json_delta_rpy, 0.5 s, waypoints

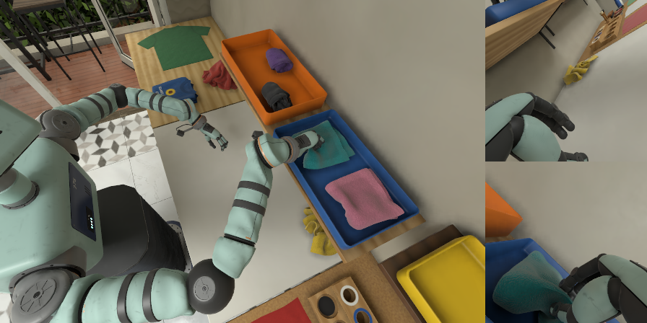R 732 -101 1158, 48 7 -88, 88 0 48, 4, tips 14 32 103, 19 49 105, 4 48 104. L 529 172 901, 13 -24 -96, -69 68 -26, 29, tips 12 -19 104, 18 -60 106, 3 -60 105. Base. Camera 405 -358 1696, 21 46 -86, 92 -39 1

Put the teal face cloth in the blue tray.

{"right": {"position": {"x": 8.0, "y": 1.6, "z": -17.0}, "rotation": {"roll": 0.0, "pitch": 7.7, "yaw": 0.0}, "grip": 0.00, "thumb": {"thumb_x": 1.5, "thumb_y": 18.0, "thumb_z": -7.7}, "index": {"index_x": -2.1, "index_y": -12.2, "index_z": -5.7}, "middle": {"middle_x": 0.0, "middle_y": -5.0, "middle_z": -2.2}}, "left": {"position": {"x": 0.1, "y": 0.1, "z": -0.1}, "thumb": {"thumb_x": 0.1, "thumb_y": -0.4, "thumb_z": 0.0}, "index": {"index_x": 0.0, "index_y": -0.1, "index_z": 0.0}, "middle": {"middle_x": 0.0, "middle_y": -0.1, "middle_z": 0.0}}}
